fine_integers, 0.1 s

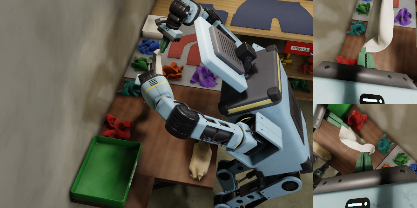R 507 -161 368, 31 22 -93, 78 -62 11, 2. L 544 -18 259, 17 -69 -71, -98 -4 -20, 2. Base. Camera 260 1348 1387, 13 -74 -67, -98 -20 3
50679,-16117,36787,-27089,-13457,-5884,220,54364,-1838,25888,18005,-18684,9353,187,0,0,0

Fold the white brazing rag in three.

50586,-16413,36188,-26561,-15171,-5896,0,53723,-839,27007,18906,-19487,8806,6,-3,-1,0
